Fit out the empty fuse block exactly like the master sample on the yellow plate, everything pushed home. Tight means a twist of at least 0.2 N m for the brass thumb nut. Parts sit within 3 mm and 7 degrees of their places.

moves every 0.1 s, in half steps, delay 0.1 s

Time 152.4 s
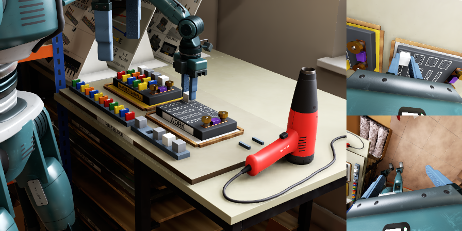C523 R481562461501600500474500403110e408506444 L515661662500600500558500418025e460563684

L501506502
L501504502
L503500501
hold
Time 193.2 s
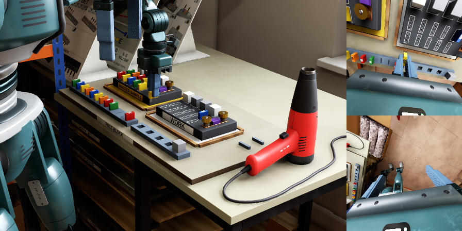C523 R481562461501600500474500403110e408507444 L495653642499600500558500419008e452559687

L604500475
L600502476
L583512481
L557522487
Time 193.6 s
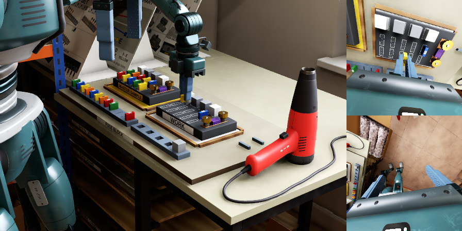C523 R481562461501600500474500403110e408507444 L516654637499600500558500419008e467565681

L529524493
L508520499
L500512500
hold
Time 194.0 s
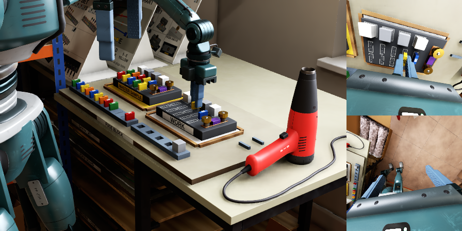C523 R481562461501600500474500403110e408507444 L520658636500600500558500419008e471568678

hold
hold
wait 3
L500504500
L501508502
